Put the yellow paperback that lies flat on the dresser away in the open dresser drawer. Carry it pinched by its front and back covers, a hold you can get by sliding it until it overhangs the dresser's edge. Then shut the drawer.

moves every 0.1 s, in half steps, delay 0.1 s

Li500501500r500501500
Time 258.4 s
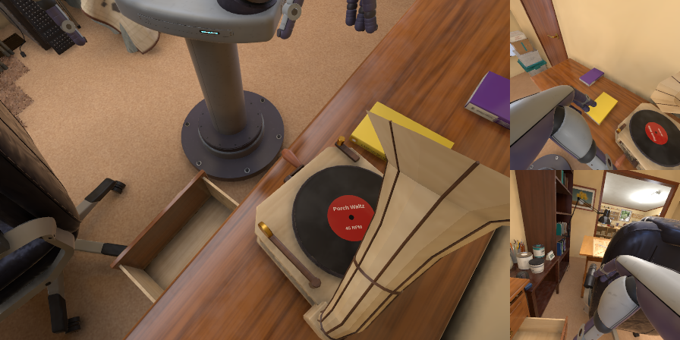C565 R410578339511587451418480446106t516488636i528615637m505616638r482616634 L520569335497585448409476466106t517512636i528385637m505384638r482384634

L508512497499504497500t500497501i500502501m500501500
L519530493494510495500t500492502i500504501m500503500r500501500
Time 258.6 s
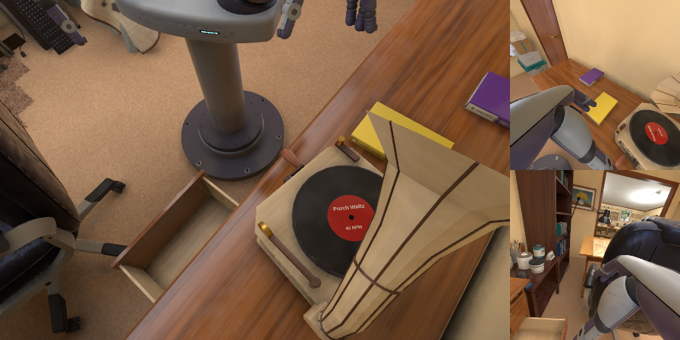C565 R410578339511587451418480446106t516488636i528615637m505616638r482616634 L520570334497585448408477467106t517512636i528386638m506385638r482385634

L534550489491520491500t500499500i500500501m500501500
L545566488488528488500
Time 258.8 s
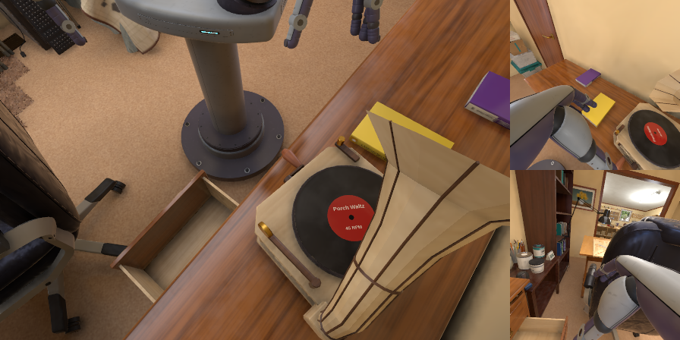C565 R410578339511587451418480446106t516488636i528615637m506616638r482616634 L524575333496584445406479475103t517507637i528388638m506386638r482385634

L555576486488532488500t500504499
L560578486488534488500
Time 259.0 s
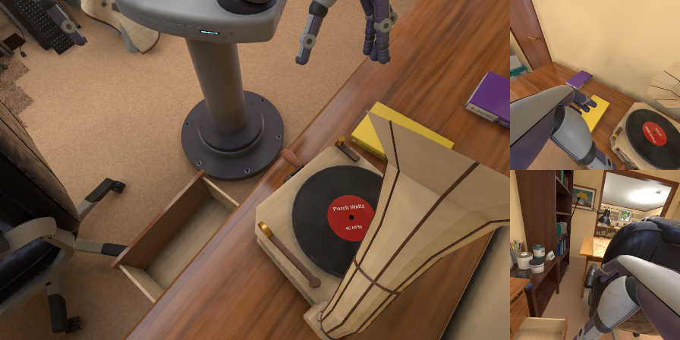C565 R410578339511587451418480446106t516488636i528615637m505616638r482616634 L530583331493581442402482487106t517510636i528386638m506386638r482385634

L564574486491536491500t500501500
L568570483494538493500
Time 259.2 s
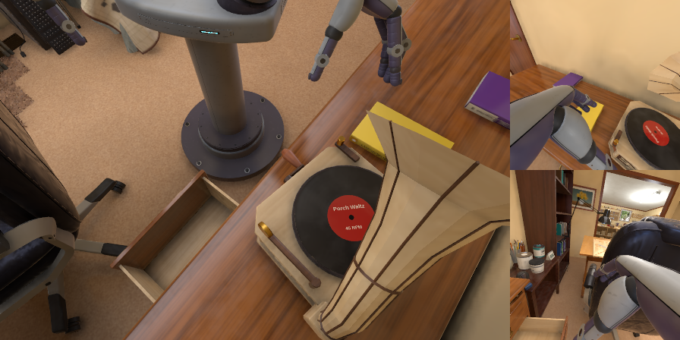C565 R410578339511587451418480446106t516488636i528615637m505616638r482616634 L536592329487579440401485502106t516511636i528386638m505386638r482385634

L573562481498542495500
L579558482501544498500
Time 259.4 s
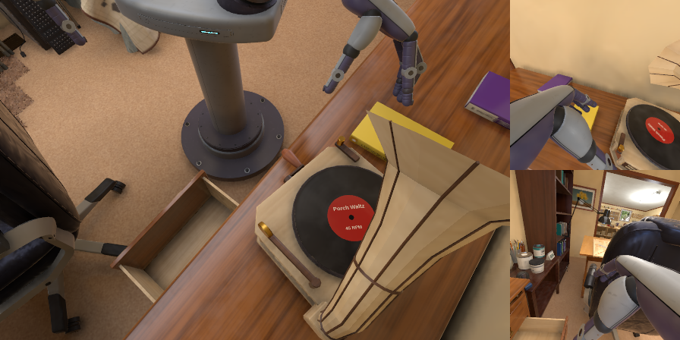C565 R410578339511587451418480446106t516488636i528615637m505616638r482616634 L544599327479579442403487518106t516511636i528386638m505386638r482385634

L584552482504544500500
L584548480506546501500
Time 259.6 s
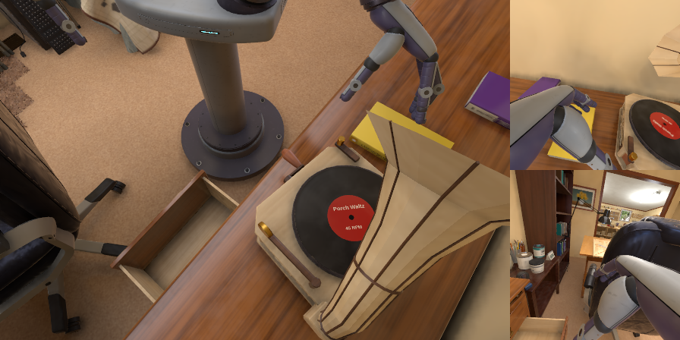C565 R410578339511587451418480446106t516488636i528615637m505616638r482616634 L552605325469580448407486535106t516511636i528386638m505386638r482385634

L585544483507546503500
L585544484507546503500
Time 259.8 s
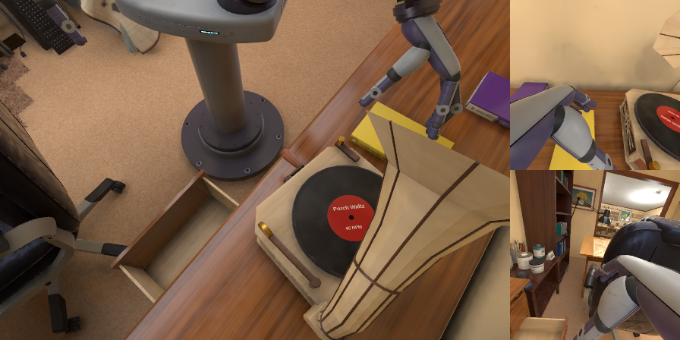C565 R410578339511587451418480446106t516488636i528615637m506616638r482616634 L561610323459580457415483550106t516511636i528386638m506386638r482385634

L574538488508540502500
L559528492505530503500
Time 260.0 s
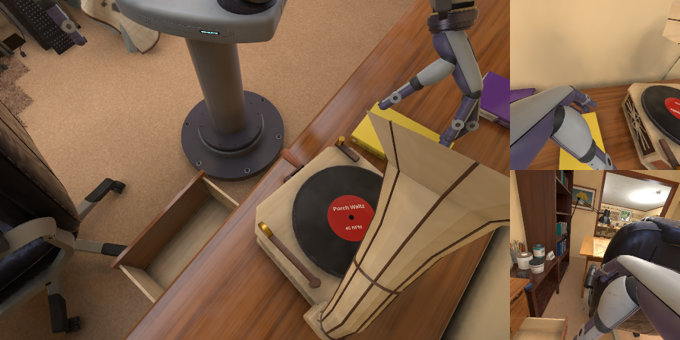C565 R410578339511587451418480446106t516488636i528615637m505616638r482616634 L569615322451581467425480563106t516511636i528386638m505386638r482385634

L536516495502518501500
hold
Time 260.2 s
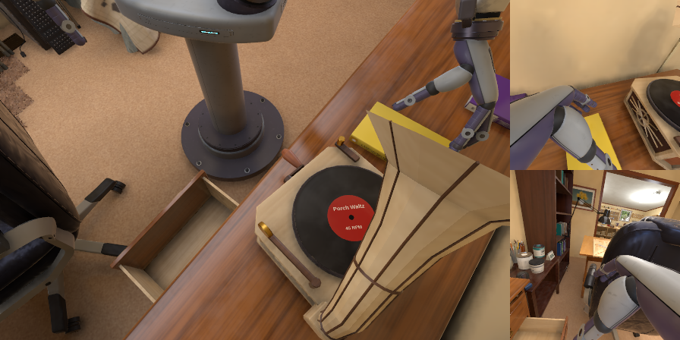C565 R410578339511587451418480446106t516488636i528615637m506616638r482616634 L573617322448581472430479569106t516511636i528386638m505386638r482385634

hold
hold
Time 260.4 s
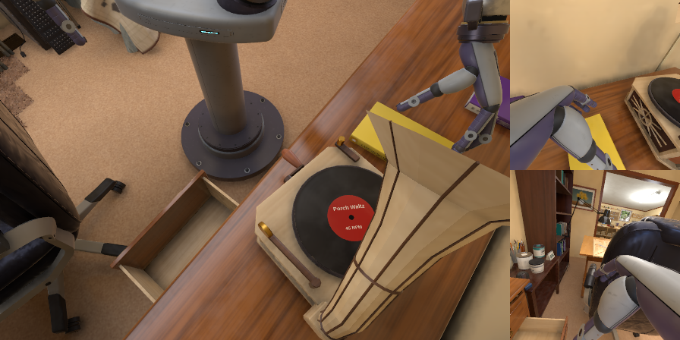C565 R410578339511587451418480446106t516488636i528615637m505616638r482616634 L573617322448581472431479569106t516511636i528386638m505386638r482385634

L501502498
L506512496
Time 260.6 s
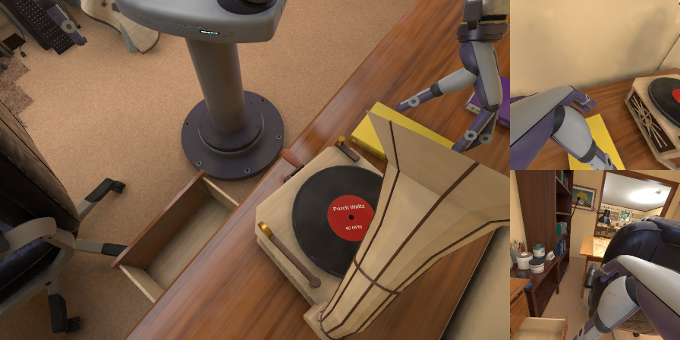C565 R410578339511587451418480446106t516488636i528615637m506616638r482616634 L573617322449581472430480569106t516511636i528386638m505386638r482385634

L510524493
L513536491
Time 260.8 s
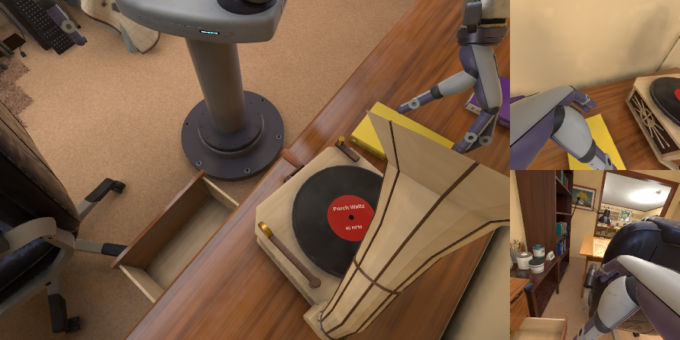C565 R410578339511587451418480446106t516488636i528615637m506616638r482616634 L574618321449581472430480569106t516511636i528386638m506386638r482385634

L517546488502498501500
L513544491
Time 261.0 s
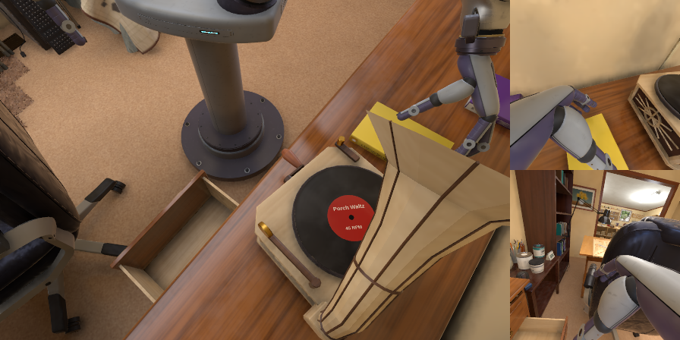C565 R410578339511587451418480446106t516488636i528615637m506616638r482616634 L576624320448581472430479568106t516511636i528386638m505386638r482385634

L504536497
L494524504
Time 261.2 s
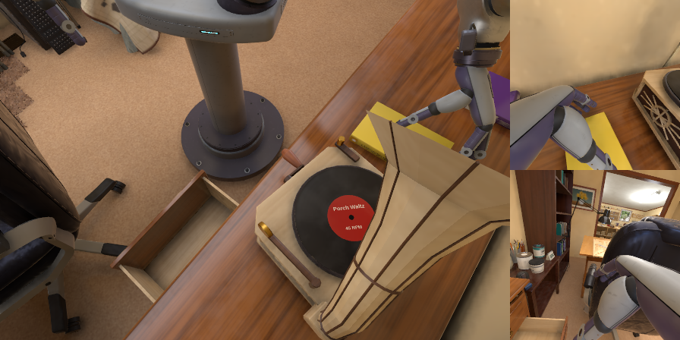C565 R410578339511587451418480446106t516488636i528615637m505616638r482616634 L576628319448581472430479568106t516511636i528386638m506386638r482385634

L486516511
L478506518498500499500
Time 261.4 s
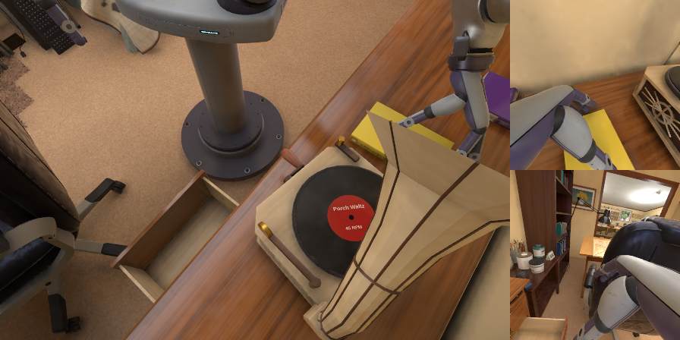C565 R410578339511587451418480446106t516488636i528615637m506616638r482616634 L575630320449581472430479568106t516511636i528386638m506386638r482385634

L472502522
L465500528
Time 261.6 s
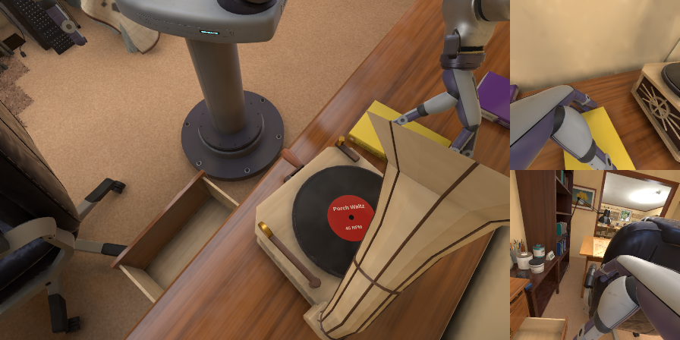C565 R410578339511587451418480446106t516488636i528615637m506616638r482616634 L572631323449581472430480568106t516511636i528386638m506385638r482385634

L461500532
L457498535m500501500
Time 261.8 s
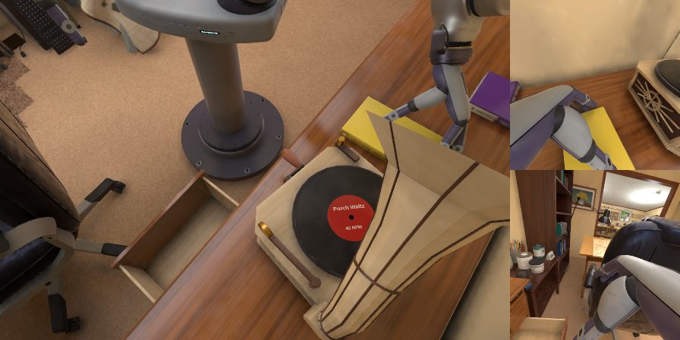C565 R410578339511587451418480446106t516488636i528615637m506616638r482616634 L568631326449581472430480568106t516511636i528386638m506385638r482385634

L457500535
L457500535
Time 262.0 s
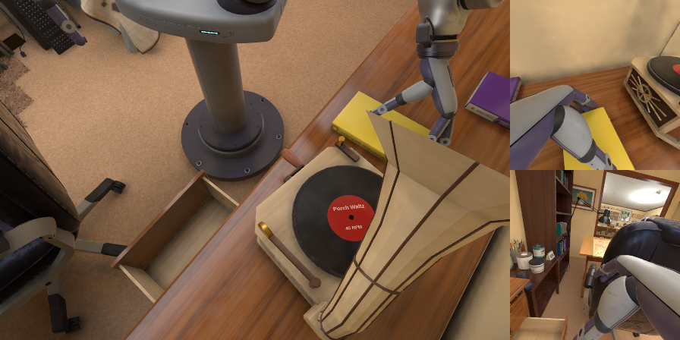C565 R410578339511587451418480446106t516488636i528615637m506616638r482616634 L564631329449581472430479568106t516511636i528386638m505385638r482385634

L454500536
L454500538500500500500m500501500
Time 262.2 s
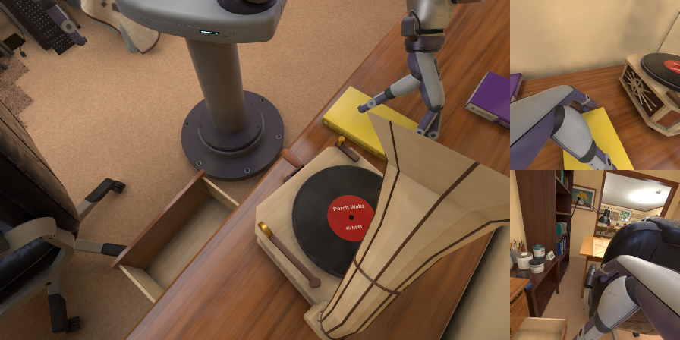C565 R410578339511587451418480446106t516488636i528615637m505616638r482616634 L558630334449581472430479568106t516511636i528386638m506385638r482385634

L454502538
L457502535r500501500
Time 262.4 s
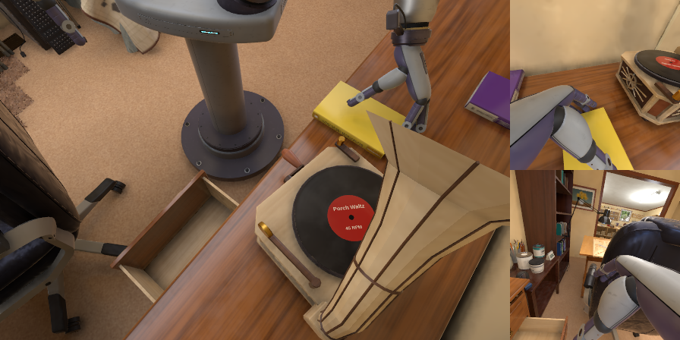C565 R410578339511587451418480446106t516488636i528615637m506616638r482616634 L553631339449582472429479568106t516511636i528386638m506385638r482385634

L461502531
L468500527
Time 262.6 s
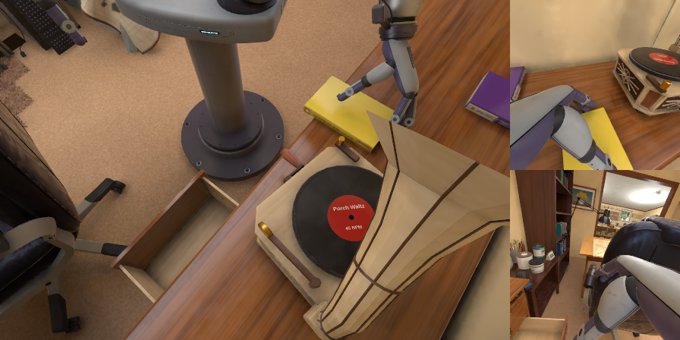C565 R410578339511587451418480446106t516488636i528615637m505616638r482616634 L548631342449581472430479568106t516511636i528386638m505385638r482385634

L474500523
L479502517
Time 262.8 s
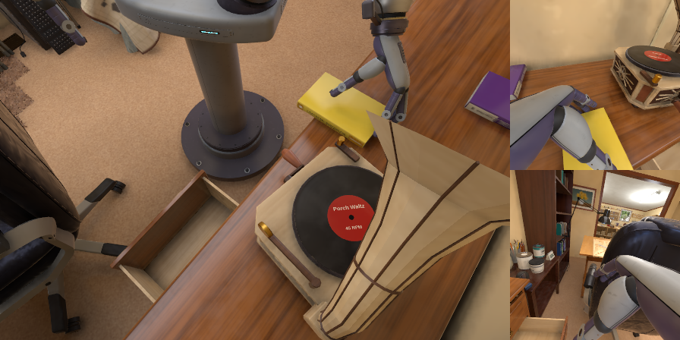C565 R410578339511587451418480446106t516488636i528615637m506616638r482616634 L546630344449581472430479568106t516511636i528386638m505385638r482385634

L486502511
L492500507
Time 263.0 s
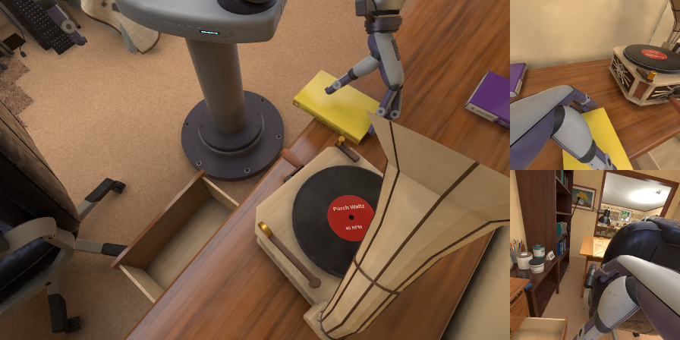C565 R410578339511587451418480446106t516488636i528615637m505616638r482616634 L544631346449581472430479568106t516511636i528386638m505385638r482385634

L496500503
hold
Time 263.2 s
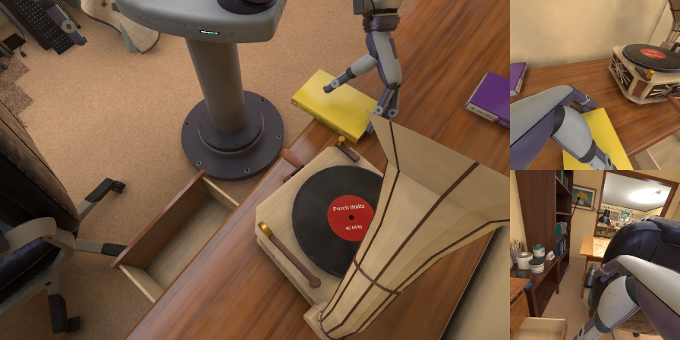C565 R410578339511587451418480446106t516488636i528615637m506616638r482616634 L543631346449581472430479568106t516511636i528386638m505385638r482385634

Lr500501501
L500500500
L501492498
L503482499t500498500i500502500r500499500
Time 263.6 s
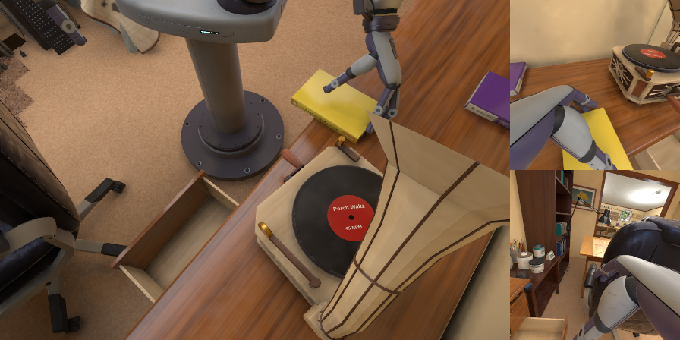C565 R410578339511587451418480446106t516488636i528615637m505616638r482616634 L543630346449581472430479568106t516511636i528386638m505385638r482385634

L501468503499498502500t500496501i500504500
L498456510498496504500t500494501i499507500
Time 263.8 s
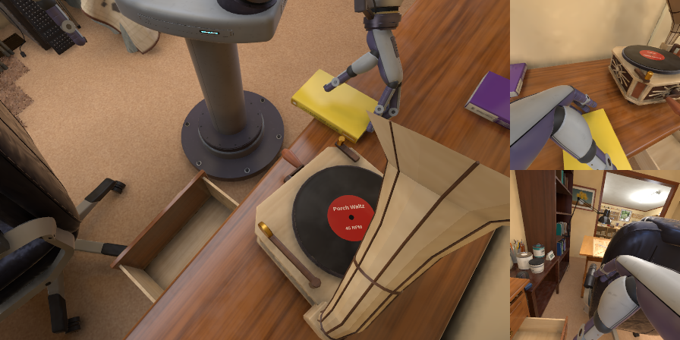C565 R410578339511587451418480446106t516488636i528615637m505616638r482616634 L544628346448581472430479568106t517510636i528388638m506386638r482385634

L493454534499488515500t500490500i499511500
L491460562501478527500t500488500i499512500
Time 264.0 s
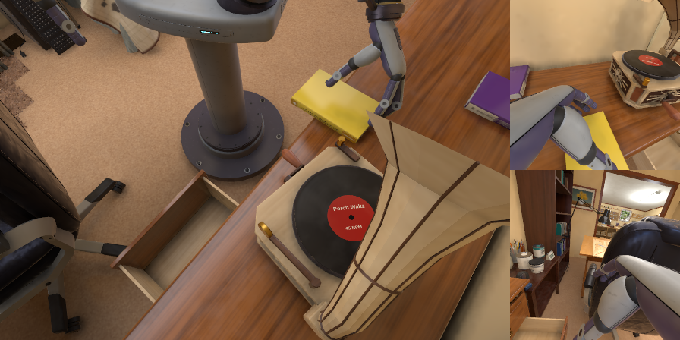C565 R410578339511587451418480446106t516488636i528615637m506616638r482616634 L543623348447580470429478566101t517506637i528392638m506386638r482384634

L490474579502472534500t500490500i499512500
L487486584505470537500t500489500i499512500
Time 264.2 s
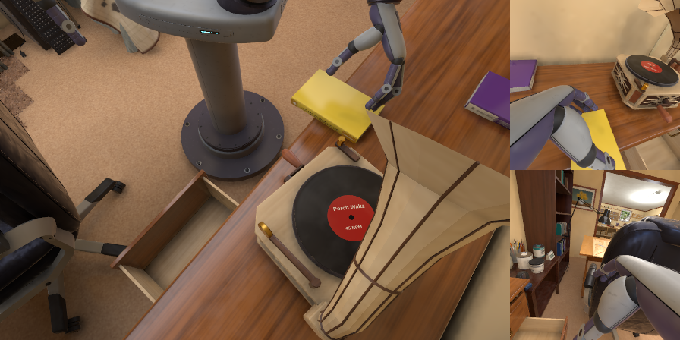C565 R410578339511587451418480446106t516488636i528615637m505616638r482616634 L542618355442573465425469559088t517498637i527401638m505386638r482384634

L486496582509470542500t500497500i500501500m500501500
L486506577510470544500t500490500i500504500m500506500r500501500
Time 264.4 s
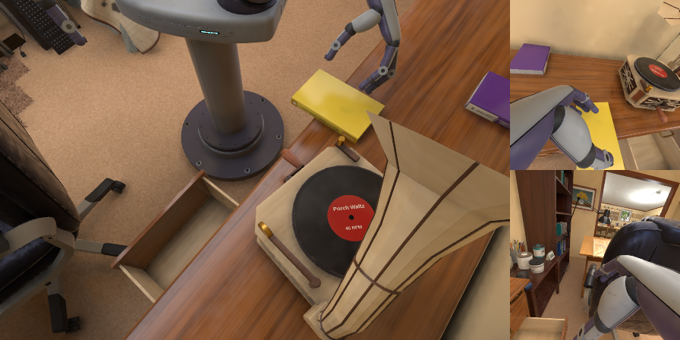C565 R410578339511587451418480446106t516488636i528615637m506616638r482616634 L540617364436565459424457550079t517492637i526408638m505386638r482384634

L489514570510472544500t500498500m500503500r500502500
L489520566512474545500t500496500i500505500m500507500r501507500
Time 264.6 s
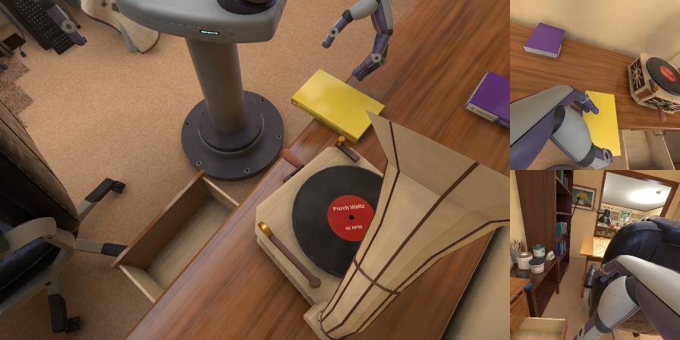C565 R410578339511587451418480446106t516488636i528615637m505616638r482616634 L539617372431555453427443539074t517489637i526408638m505389638r482385634

L488526558514476546500t500497500i500504500m500510500r501511500
L488530554514478546500t500498500m500512500r501511500
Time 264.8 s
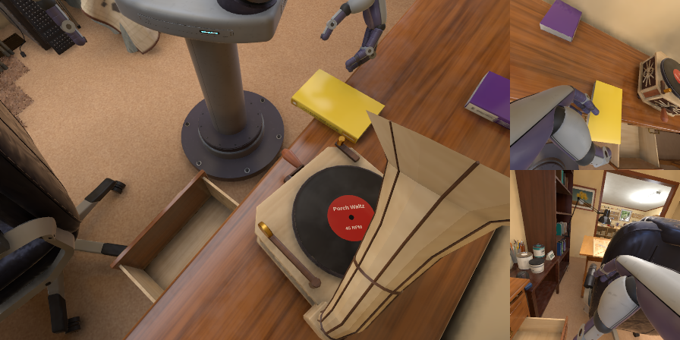C565 R410578339511587451418480446106t516488636i528615637m505616638r482616634 L538619379428545448435430529070t517488637i526410638m506392638r483389634

L490534546512478545500t500498500m500512500r501511500
L494536537512476545500m500512500r501511500
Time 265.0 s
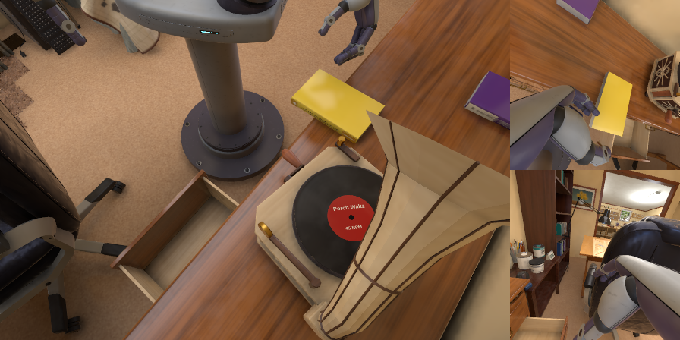C565 R410578339511587451418480446106t516488636i528615637m505616638r482616634 L536622385425535443446418521063t517486637i526412638m506400638r484397634

L500540524513478544500t500496500i500504500m500501500r501512500
L504546515512478545500t501483498i499511499m500502500r501510500
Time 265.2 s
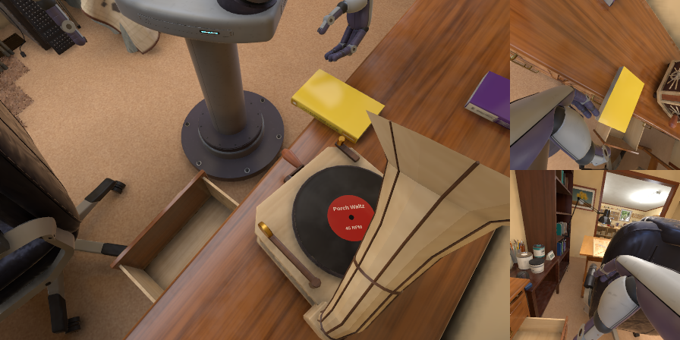C565 R410578339511587451418480446106t516488636i528615637m506616638r482616634 L536625388426524438460409512059t517485637i526413638m505408638r484404634

L512554499510478544500t499500500i500499500m500504500r500501500
L521556488508478544500t500496500i500501500r500503500
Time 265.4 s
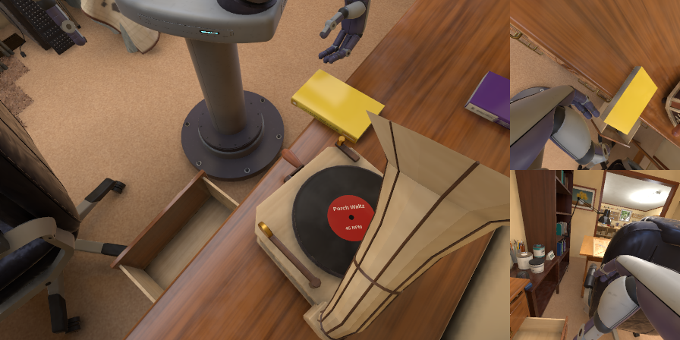C565 R410578339511587451418480446106t516488636i528615637m506616638r482616634 L536631389428514432476403506047t517477636i525419638m505406638r485410634

L524548482505482536500t499509500i501493500
L518536484504488524500t500505500i500497500m500502500
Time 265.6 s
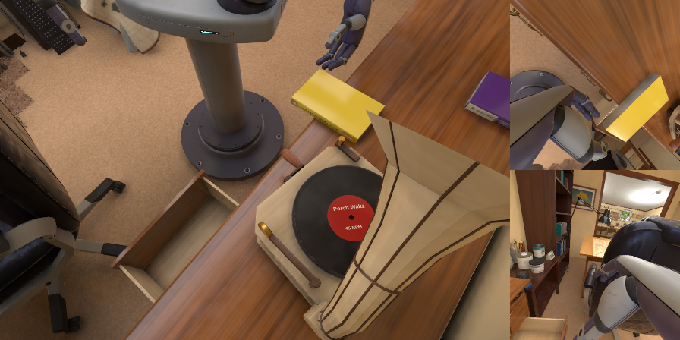C565 R410578339511587451418480446106t516488636i528615637m505616638r482616634 L539636387432504427492400502049t517479637i525416638m506411638r485410634

L511520490503492512500
Li500499500
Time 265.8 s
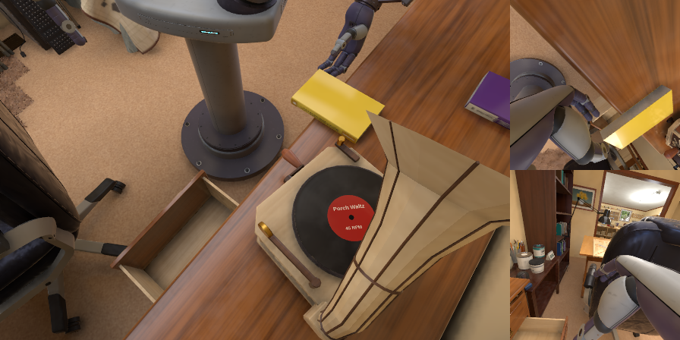C565 R410578339511587451418480446106t516488636i528615637m506616638r482616634 L541640385435500424500400500054t516483637i526413638m505412638r485412634

L500500500t500501500
hold
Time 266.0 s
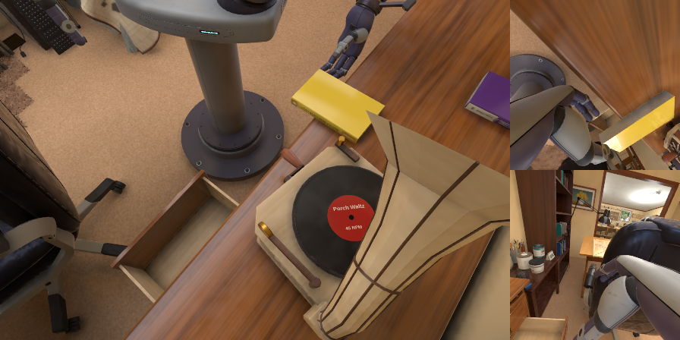C565 R410578339511587451418480446106t516488636i528615637m505616638r482616634 L541640385435500424500400500055t516484637i526413638m506412638r485412634

L498500499t500499500
L494500493t500499500i500501500m500501500
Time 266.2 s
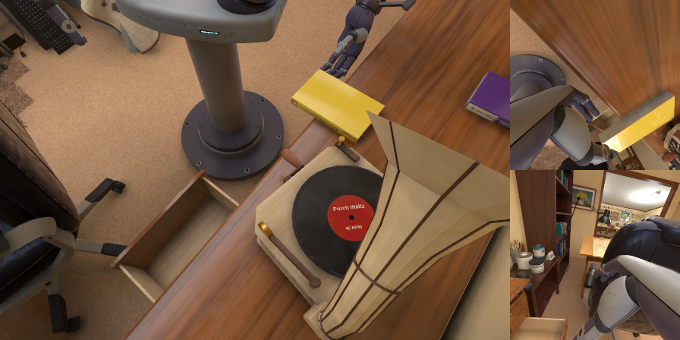C565 R410578339511587451418480446106t516488636i528615637m505616638r482616634 L541640385435500424500400500056t516484637i526413638m506412638r485412634

L490498484t500498500i500503500m500503500r500503499
L482498476t500496500i500502500m500501500
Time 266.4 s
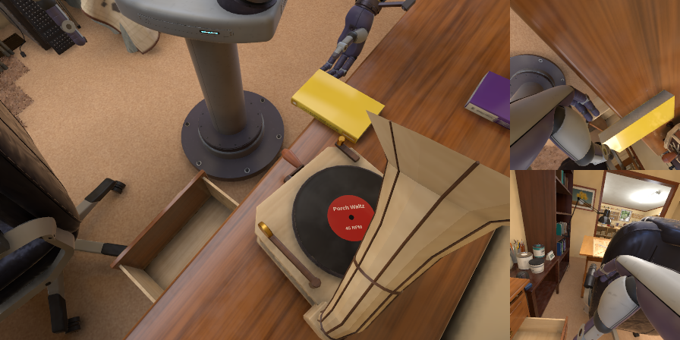C565 R410578339511587451418480446106t516488636i528615637m505616638r482616634 L540640384435500424500400500055t516484637i526413638m506413638r485412634

L479498470500502500500t500498500i500502500m500502500r500502500
L475498468t500497500i500502500r500502500
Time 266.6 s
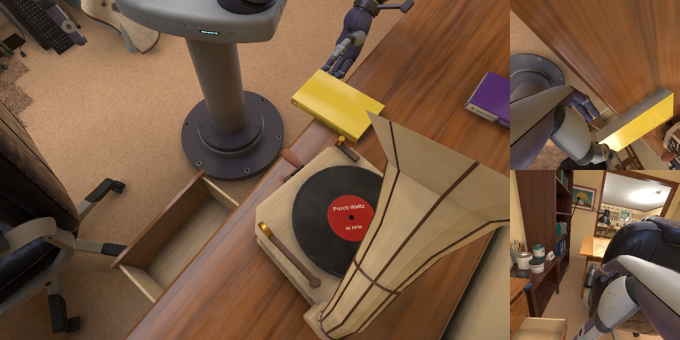C565 R410578339511587451418480446106t516488636i528615637m505616638r482616634 L538640381435500424500400500051t517482637i526415638m505414638r485414633

L475498468t501491499i500506500m500504500r500504500
L478500472t500497500i500504500m500504500
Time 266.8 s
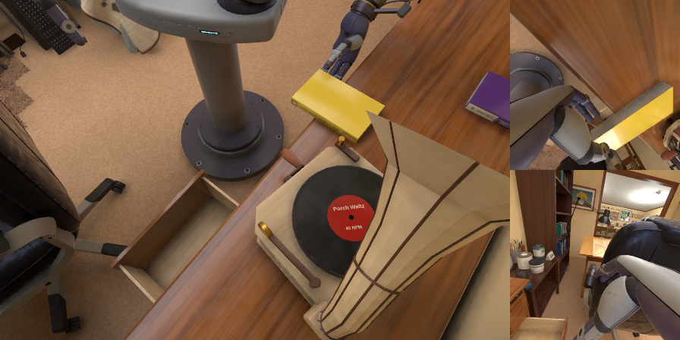C565 R410578339511587451418480446106t516488636i528615637m506616638r482616634 L535639377435500424500400500049t517481637i525416638m506415638r485415634

L480500473t500493499i500504499r501506500
L482498476t499501500i500502500m500502500r500502500
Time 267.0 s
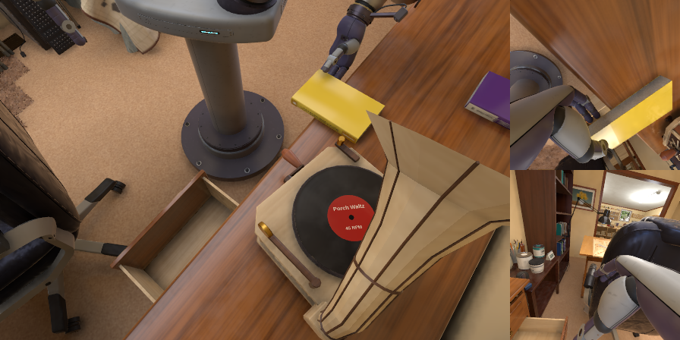C565 R410578339511587451418480446106t516488636i528615637m505616638r482616634 L533639374435500424500400500041t517476636i525419638m506418638r485418634

L483498481t500497500i500504500m500505500r500504500
L487500485
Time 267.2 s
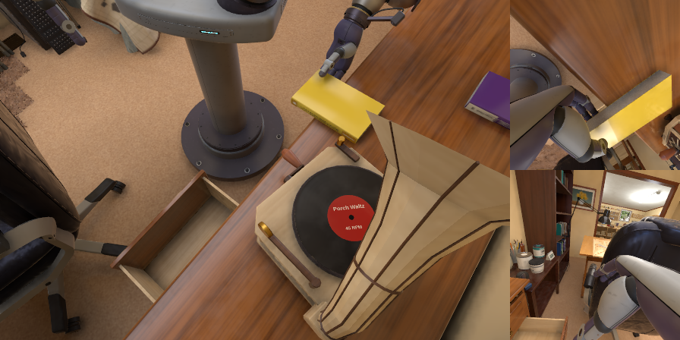C565 R410578339511587451418480446106t516488636i528615637m506616638r482616634 L531639371435500424500400500039t517475636i525421638m505419638r486420634

L492500489t500496500i500501500m500501500
L495500496t501488498i500506499m500503499
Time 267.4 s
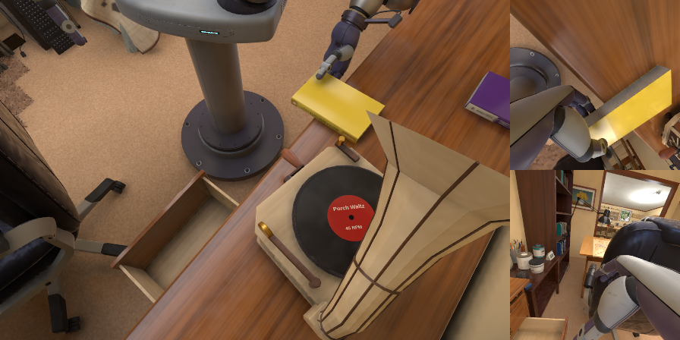C565 R410578339511587451418480446106t516488636i528615637m506616638r482616634 L530639370435500424500400500034t517474636i525423638m506423638r486422634

Lt499500500i500501500m500501500
Lt500496499i500504499m500504499
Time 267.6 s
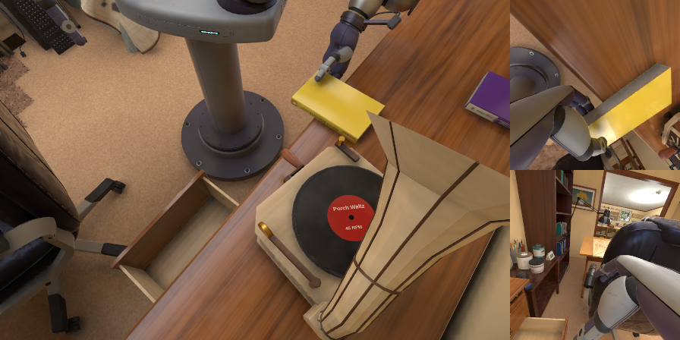C565 R410578339511587451418480446106t516488636i528615637m505616638r482616634 L529639370435500424500400500027t517468636i525426637m505423637r486423634

Lt499503502i500500501m500501501r500502500
Lt500499501i500502501m500504501r500504500
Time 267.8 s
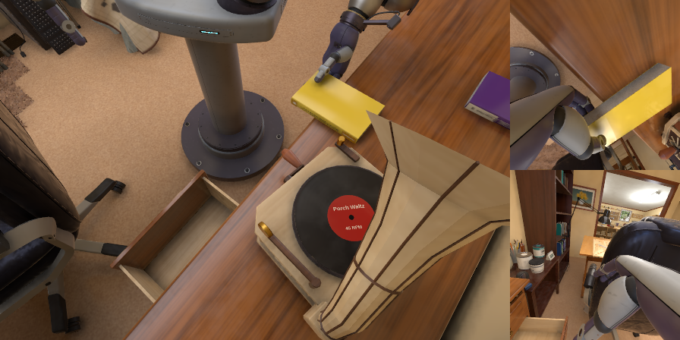C565 R410578339511587451418480446106t516488636i528615637m506616638r482616634 L529639370435500424500400500026t517468636i524427637m505425637r486423634

Lt500499501i500502501m500504501r500504500
Lt500495500i500505500m500505500r500504500
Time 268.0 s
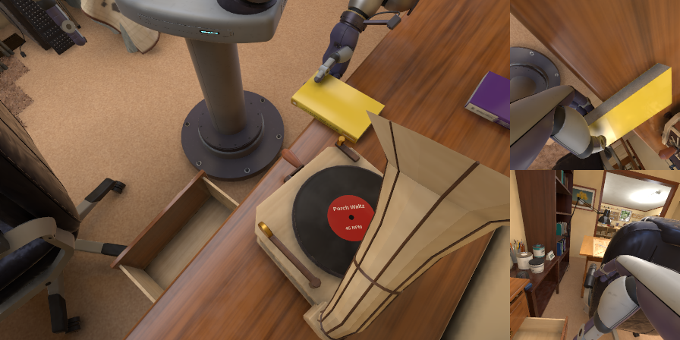C565 R410578339511587451418480446106t516488636i528615637m506616638r482616634 L529639370435500424500400500026t517469637i524427638m505427638r486425633

Li499506500m500506500r500504500
Lt500495500i500501500m500501500r500504500
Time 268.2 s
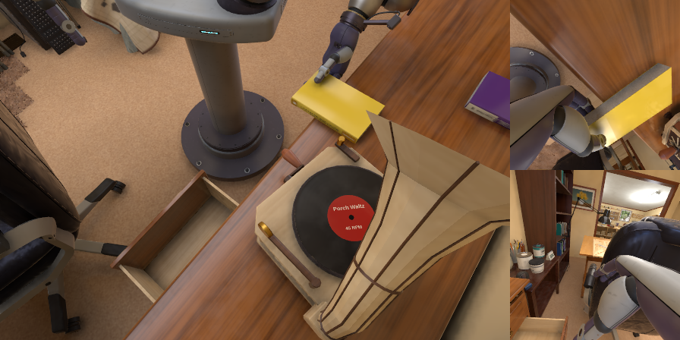C565 R410578339511587451418480446106t516488636i528615637m506616638r482616634 L529639370435500424500400500020t517466637i524430638m505430639r486428633

Lt500495499i500504499m500502499r501506500
Lt501482494i499511496m500506497r501506500
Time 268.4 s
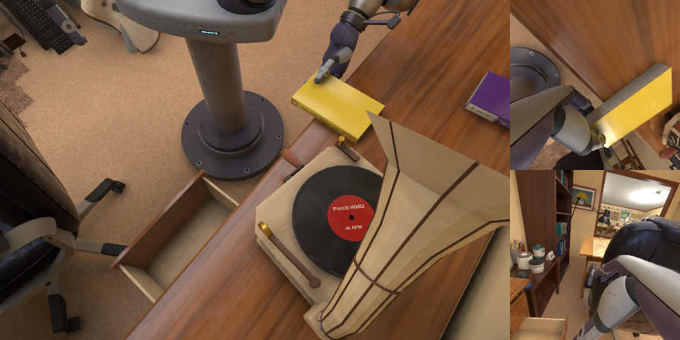C565 R410578339511587451418480446106t516488636i528615637m505616638r482616634 L529639370435500424500400500020t517465637i524429639m505429639r487430633

Lt503472488i498519493m500511495
Lt504469486i498521492m500512494
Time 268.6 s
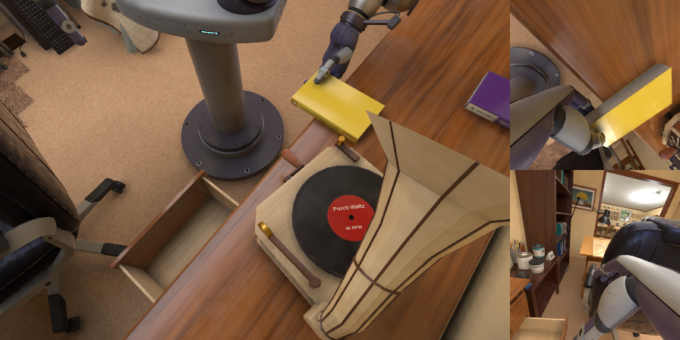C565 R410578339511587451418480446106t516488636i528615637m506616638r482616634 L529639370435500424500400500017t517463637i524430638m506430638r487435633

Li498521492m500513495r500501500
L500494500r500501500
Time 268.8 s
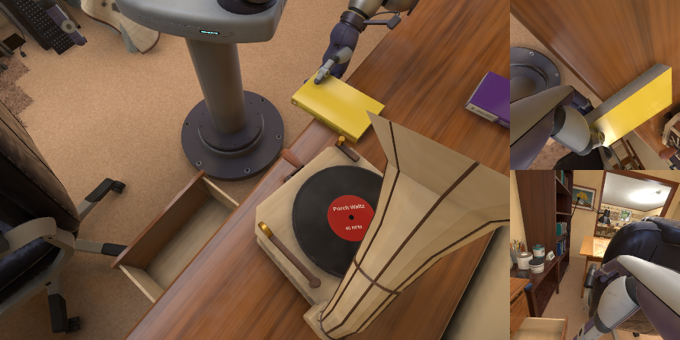C565 R410578339511587451418480446106t516488636i528615637m505616638r482616634 L529639370435500424500400500016t517462636i524430638m506430638r487436633

L500486500
L495472502
